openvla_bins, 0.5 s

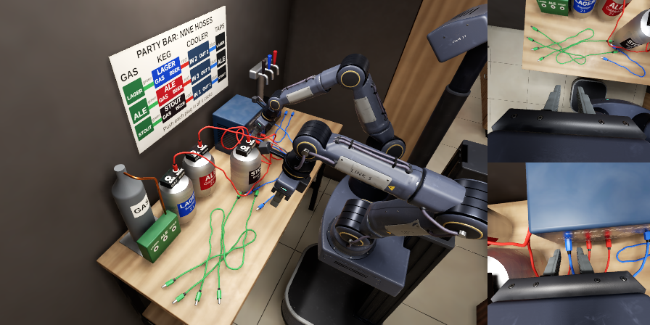R 57 -140 1345, -38 50 78, 52 -58 63, 31. L 92 93 776, -24 63 74, 46 -60 65, 31. Base. Camera 1759, 1 -73 -68

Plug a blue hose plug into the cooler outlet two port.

188 98 94 130 105 102 71 128 128 128 128 128 128 72 128 128 128
